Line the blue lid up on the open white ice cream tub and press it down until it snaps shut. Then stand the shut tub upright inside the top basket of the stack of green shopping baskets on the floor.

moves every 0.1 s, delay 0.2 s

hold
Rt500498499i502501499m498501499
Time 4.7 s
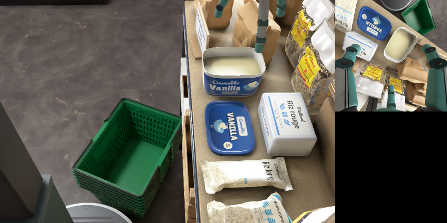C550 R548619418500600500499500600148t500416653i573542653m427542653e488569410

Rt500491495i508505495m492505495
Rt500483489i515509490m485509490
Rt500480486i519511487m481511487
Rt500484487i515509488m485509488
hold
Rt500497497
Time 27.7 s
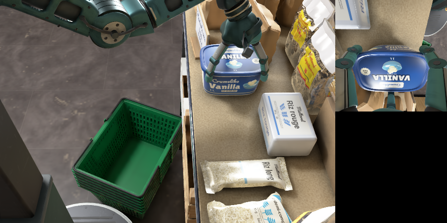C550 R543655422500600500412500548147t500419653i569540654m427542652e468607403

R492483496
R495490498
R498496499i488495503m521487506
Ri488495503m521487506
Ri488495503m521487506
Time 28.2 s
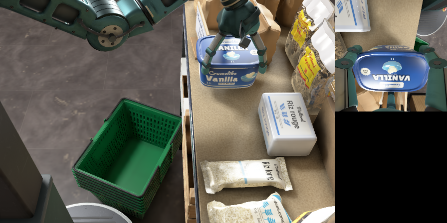C550 R540647420500600500412500548147t500419653i569540653m427542652e467608402

Rt499510502i488495503m521487506
Rt499510502i488495503m521486506
Rt499509502i488495503m521486506
R497497500t499509503i488496503m521486506
R493497499t499509503i488496503m521486506
R485498498t499510503i488496503m521486506
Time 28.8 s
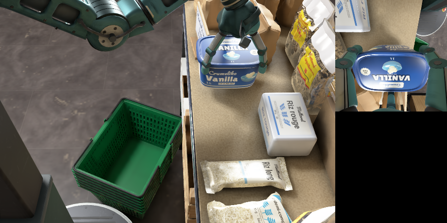C550 R540647420500600500412500548146t500419653i569540653m427542652e467608402

R476498497t499510503i488496503m521486506
R466497496t499510503i488496504m521486507
R458497495t499510503i488496504m521486507
R451498496500499500500t499510503i488496504m521486507
R448498499500497500500t499509502i488496503m522486506
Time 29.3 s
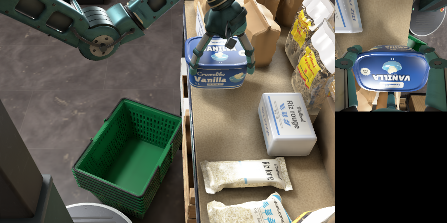C550 R530647419500600500413500548147t500419653i569540653m427542652e460615401

R447498505500494500500t499509503i488496503m522485506
R448499513501491501500t499509503i488496503m522485506
R449500519501488501500t499510503i488496503m522486506
R450501522500486501500t499510503i488496503m522486506
R451503524500485501500t499510502i488496503m522485506
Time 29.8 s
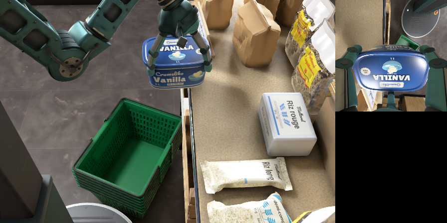C550 R503646421501600500409501541147t500418653i570540653m427542652e441626397

R452505526500484501500t499510502i488497503m522485506
R456510527500484501500t499510502i488497503m522485506
R461517529501483501500t499509503i488497503m522485506
R467525530501482500500t499509503i488497503m522485506
R474531531501481500500t499509503i488497503m522485506
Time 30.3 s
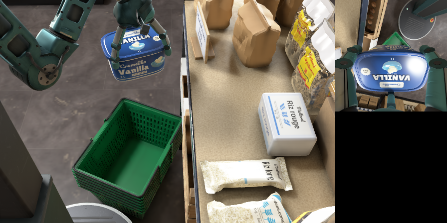C550 R477650434501600500401501514147t500419653i569540653m427542652e426631395

R479535531501481501500t498509502i488497503m522485506
R481537531501482501500t498509502i488497503m522485506
R481538531501481500500t498509502i488497503m522485506
R481537531501481500500t498509503i488497503m523485506
R482535530501483500500t498509503i488497503m523485506
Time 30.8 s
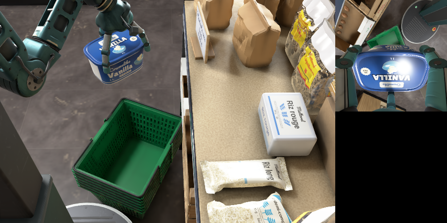C550 R463667450501600500402501479147t500419653i569540653m427542652e418633391

R484531527501484500500t498509503i488497503m523485506
R486526523501486501500t498509502i489497503m523485506
R490520518501489501500t498509502i489497503m523485506
R493514514501492500500t498509502i489497503m523485506
R495509509501495500500t498509503i489498503m523485506
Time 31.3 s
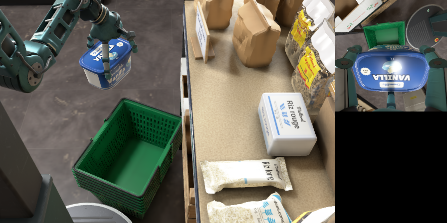C550 R454686465501600499413500450147t500418653i569540653m428542652e417632394

R497504505t498509503i489498503m523485506
R499500502501499500500t498509503i489498503m523485506
R500498500t498509503i489498503m523485507
Rt498509502i489498503m523485506
Rt498509502i489498503m523485506
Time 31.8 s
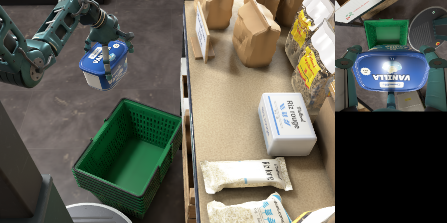C550 R452692470501600500418501443147t500418653i570540653m428542652e417632397

Rt498509502i489498503m523485506
R500498500500500501500t498509503i489498503m523485507
Rt498509503i489498503m523485507
Rt498509503i489498503m523485507
Rt498509502i489498503m523485506
Rt498509502i489498503m524485506
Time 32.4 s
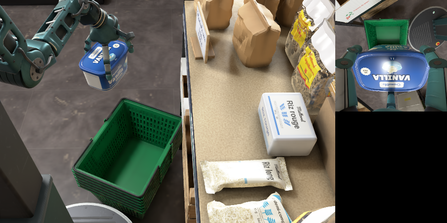C550 R452692470501600500418501443147t500419653i570540653m427542652e417632397

R500500499t498509502i489498503m524485506
R500503499t498508503i489498503m523485506e500506500
R500507499t498508503i489498503m523485506e500510500
R499509500t498509503i489498503m523485506e500513500
R499512500t498509502i489498503m523485506e500515500
R500516500t498509502i489498503m523485506e500519500
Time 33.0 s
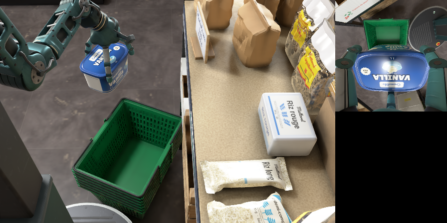C550 R452694470501600500418501443147t500418653i570540653m428542652e417634397

R500519500t498509502i489498503m523485506e500521500
R500521500t498508503i489498503m523485507e500521500
R500524500t498508503i489498503m523485507e500521500
R500522500t498508503i489498503m523485507e500521500
R500520500t498509502i489498503m524485506e500521500
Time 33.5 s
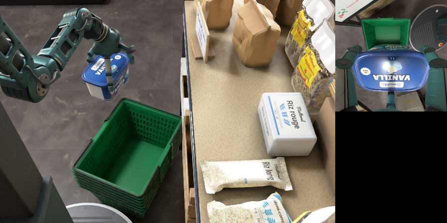C550 R452706470501600500418501443147t500418653i570540653m427542652e417644397

R500518500t498509502i489498503m524485506e500521500
R500520499t498509502i489499503m524485506e500521500
R500518499t498508502i489498503m523485506e500521500
R500518499t498508502i489498503m523485506e500521500
R499518500t498508502i489498503m523486506e500521500
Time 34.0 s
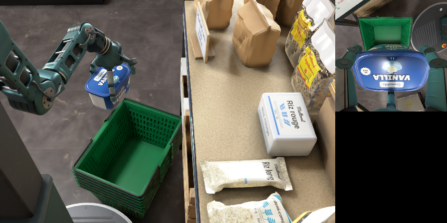C550 R452718470501600500418501443147t500419653i570540653m428542653e417655397

R499518500t498508503i489498503m523486507e500521500
R500519500t498508503i489498503m523486507e500521500
R500518500t498508503i489499503m523486507e500521500
R500519500t498508502i489499503m524485506e500521500
R500519500t498508502i489499503m524485506e500521500
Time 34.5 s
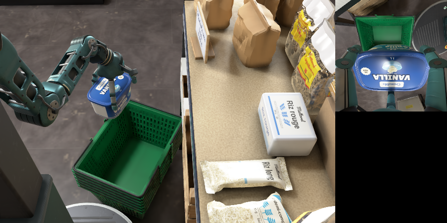C550 R452729470501600500418501443148t500418653i570540653m427542653e417667397

R500520500t498508502i489499503m524485506e500521500
R500519500t498508502i489499503m523486506e500521500
R500518500t498508502i489499503m523486506e500521500
R500519500t498508502i488499503m523486506e500521500
R500519499t498508502i488499503m523486506e500521500
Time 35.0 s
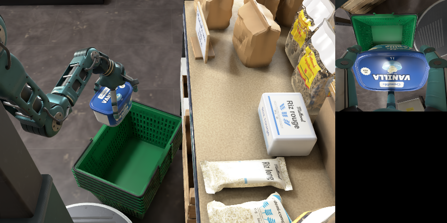C550 R452741470501600500418501443147t500418653i570540653m428542653e417678397

R500518499t498508502i488499503m523486506e500521500
R500517500t498508503i488499503e500521500
R499519500t498508503i488499503e500521500
R499519500t498508503i488499503e500521500
R500519500t498508502i489499503m523486506e500521500
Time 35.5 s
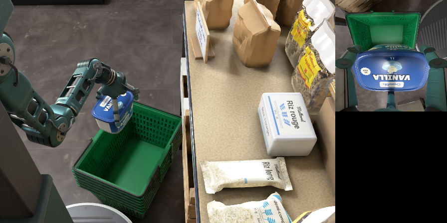C550 R452752470501600500418501443147t500418653i570540653m428542653e417690397

R500520500t498508502i489499503m523486506e500521500
R500518500t498508502i489499503m523486506e500521500
R500518499t498508502i489499503m523486506e500521500
R500518500t498508502i488499503m523486506e500521500
R500520500t498508502i488499503m523486506e500521500
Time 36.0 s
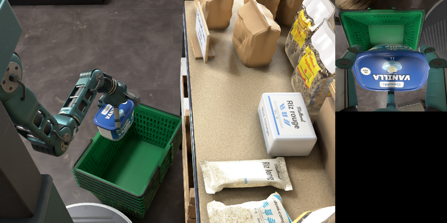C550 R452763470501600500418501443147t500418653i570540653m428542653e417701397

R500519500t498508502i488499503m523486506e500521500
R500518500t498508502i488499502m523486506e500521500
R500519500t498508502i488499502m523486506e500521500
R500519500t498508503i489499503e500521500
R500519500t498508502i489499503m523486506e500521500
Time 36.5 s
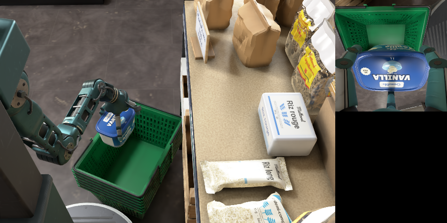C550 R452775470501600500418501443147t500419653i570540653m428542653e417712397

R500519500t498508502i489499503m523486506e500521500
R500518499t498508502i489499503m523486506e500521500
R500516500t498508502i488499503m523486506e500521499
R500513500t498508502i488499503m523486506e500521500
R500510500t498508502i488499503m523486506e500517500
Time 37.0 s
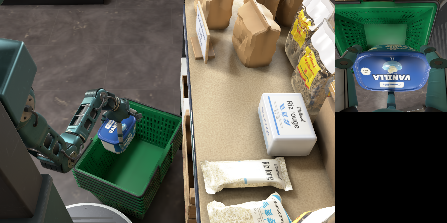C550 R452786470501600500418501443147t500419653i570540653m428542653e417724397

R499507500t498508502i488499503m523486506e500511500
R499504499t498508502i488499503m523486506e500505500
R500501500t498508502i488499503m523486506
Rt498508503i488499503m523486506
Rt498508503i488499503
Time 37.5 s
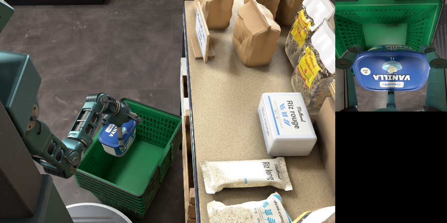C550 R451791470501600500418501443147t500419653i570540653m428542653e417732397

Rt498508502i488499503
Rt498508502i488499503
Rt498508502i488499503
R500502499t498508502i488499503e500504500
R500508499t498508502i488499503e500510500
R500514499t498508502i488499503e500517500
R500519500t498507502i488499503e500520500
R500524500t498507502i488499503e500521500
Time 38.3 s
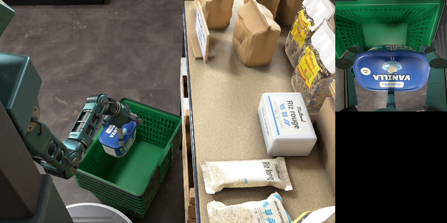C550 R452793470501600500418501443147t500419653i570540653m428542653e417733396

R500524500t498508502i488499503e500521501
R500520501t498508502i488499503e500521500
R500519501t498508502i488499503e500521500
R499519500t498507502i488499503e500521500
R499519500t498507502i488499503e500521500
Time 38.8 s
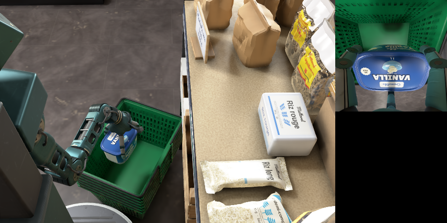C550 R452806470501600500418501443147t500419653i570540653m428542653e417745397

R500518500t498507502i488499503e500521500
R500518500t498507502i488499503e500521500
R500518500t498507502i488499503e500521500
R500519500t498507502i488499503e500521500
R500519500t498507502i488499503e500521500
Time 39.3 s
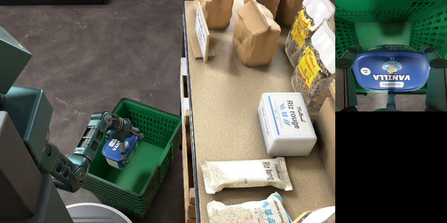C550 R452818470501600500418501443147t500419653i570540653m428542653e417756397

R500518500t498507502i488499503e500521500
R500513500t498507502i488499503e500521500
R500507500t498507502i488499503e500515500
Rt498507502i488499503
Rt498507502i488499503
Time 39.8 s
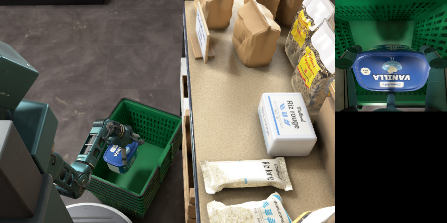C550 R452828470501600500418501443147t500419653i570540653m428542653e417768397

Rt498507502i488499503
Rt498507502i488499503
Rt498507502i488499503
R500500500t498507502i488499503
R501504499t498507502i488499503
R501511498t498507502i488499503
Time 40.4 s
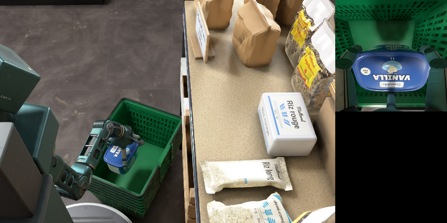C550 R452829470501600500418501443147t500419653i570540653m428542653e417769397

R502520498t498507502i488499503
R503529497t498507502i488499503
R504538497501500501500t498507502i488499503
R503543497t498507502i488499503
R502541499t498507502i488499503
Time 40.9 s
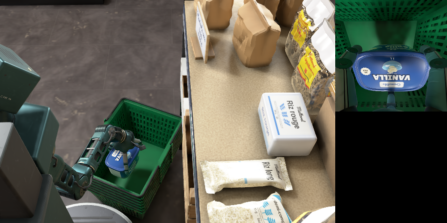C550 R452838469501600500418501443147t500419653i570540653m428542653e417769397

R501535500t498507502i488499503
R500527499t498507502i488499503
R500519499t498507502i488499503
R500512501t498507502i488499503
R500509501t498507502i488499503
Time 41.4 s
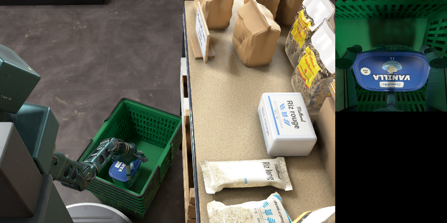C550 R453859468500600500418500443147t500419653i570540653m428542653e421766405

R500508500t498507502i488499503
R500506500t498507502i488500503
Rt498507502i488500503
Rt498507502i488499503
Rt498507502i488499503
